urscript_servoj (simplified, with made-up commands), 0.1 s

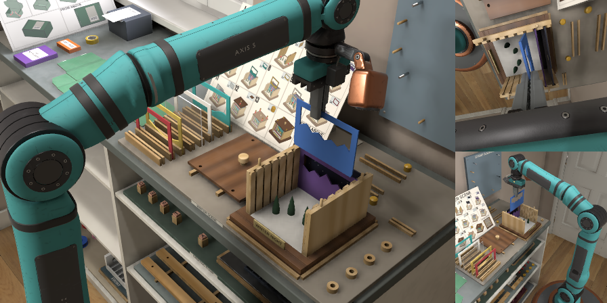R joints -7 -2 85 0 98 81, 615 72 268, 0 0 -100, 96 29 0, 2. Base. Camera 61 -754 875, 33 74 -58, 91 -40 -1
servoj([-0.1291, -0.0435, 1.4808, 0.0013, 1.7032, 1.4097])
rq_move(251)
set_base([0.000, 0.000, 0.0000])

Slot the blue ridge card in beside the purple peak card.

servoj([-0.1287, -0.0531, 1.5411, 0.0012, 1.6520, 1.4095])
rq_move(255)
set_base([0.000, 0.000, 0.0001])
